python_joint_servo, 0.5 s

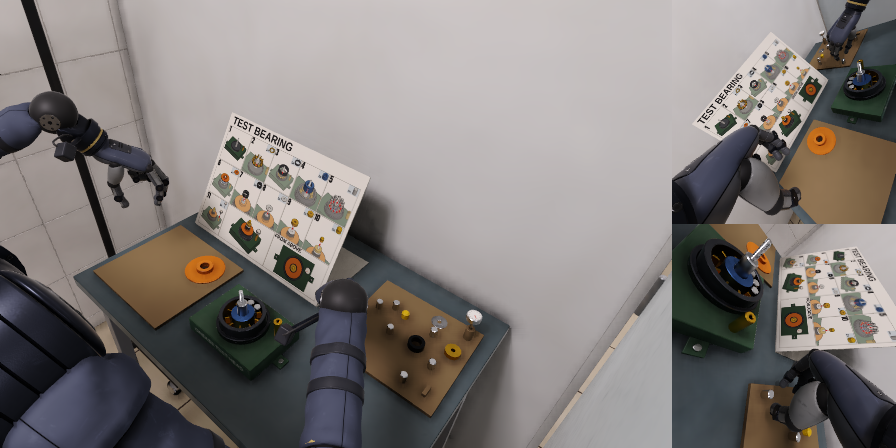R joints 13 42 -22 105 46 -57 -34, 531 -268 883, 27 -21 -94, 60 80 0, 13, tips 15 27 125, 15 67 126, 7 43 74, -10 40 66, -21 39 59. L joints 32 51 -32 120 59 -74 7, 484 195 1014, 0 0 -100, -77 63 0, 47, tips 15 -16 125, 24 -78 126, 7 -78 125, -10 -40 66, -21 -39 59. Torso joints 780. Base. Camera 20 -510 1568, 70 37 -62, 51 -86 6
right.servo_j([0.218, 0.740, -0.379, 1.824, 0.805, -0.990, -0.596])
right.gripper.move(0.013)
right.move_thumb(0.015, 0.027, 0.125)
right.move_index(0.015, 0.067, 0.126)
right.move_middle(0.007, 0.043, 0.074)
right.move_ring(-0.010, 0.040, 0.066)
right.move_little(-0.021, 0.039, 0.059)
left.servo_j([0.560, 0.888, -0.561, 2.101, 1.033, -1.295, 0.129])
left.gripper.move(0.047)
left.move_thumb(0.015, -0.016, 0.125)
left.move_index(0.024, -0.078, 0.126)
left.move_middle(0.007, -0.078, 0.125)
left.move_ring(-0.010, -0.040, 0.066)
left.move_little(-0.021, -0.039, 0.059)
torso.move(0.780)
base.move(0.000, 0.000, 0.000)

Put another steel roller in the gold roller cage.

right.servo_j([0.202, 0.722, -0.395, 1.781, 0.791, -0.942, -0.619])
right.move_thumb(0.015, 0.026, 0.125)
right.move_index(0.015, 0.066, 0.126)
left.move_index(0.024, -0.077, 0.126)
left.move_ring(-0.010, -0.041, 0.066)
